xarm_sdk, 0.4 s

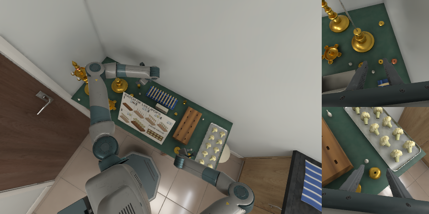R 510 -24 72, 49 -10 -87, -20 -98 0, 68. L 435 661 194, -23 44 -87, 89 46 0, 47. Base. Camera 214 106 1227, 24 25 -94, 87 -49 9
right.set_servo_cartesian([510.2, -24.1, 72.1, 179.9, -29.9, -11.4])
right.set_gripper_position(449)
left.set_servo_cartesian([435.3, 660.5, 194.0, 180.0, -29.8, 117.1])
left.set_gripper_position(311)
base.move(0.0, 0.0, 0.0)

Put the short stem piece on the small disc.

right.set_servo_cartesian([510.3, -24.1, 72.5, 179.9, -29.9, -11.4])
left.set_servo_cartesian([523.8, 576.7, 189.2, 179.6, -29.9, 112.0])
base.move(-0.1, 0.0, 0.0)
